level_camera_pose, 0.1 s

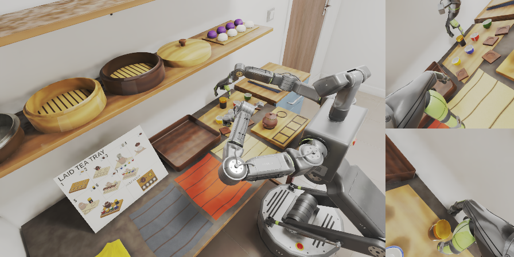R 113 835 1260, -1 100 -1, -86 0 50, 73, tips 15 3 124, 23 91 125, 7 91 125, -10 40 66, -21 39 59. L 131 794 874, 0 100 -1, 46 0 -89, 96, tips 15 12 123, 24 -106 124, 7 -106 126, -10 -40 66, -22 -39 59. Base. Camera 939, -7 66 75, 99 11 0
R528709565499600499414500550073t500500500i500500500m500500500r500500500l500500500 L533698468500600499546500411096t500500500i500500500m500500500r500500500l500500500 B500500500

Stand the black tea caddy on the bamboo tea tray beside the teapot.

R528713565499600499414499550066t500503500i500498500m500499500r500500499l500501500 L533698469500600499546500411096i500500501r500500499
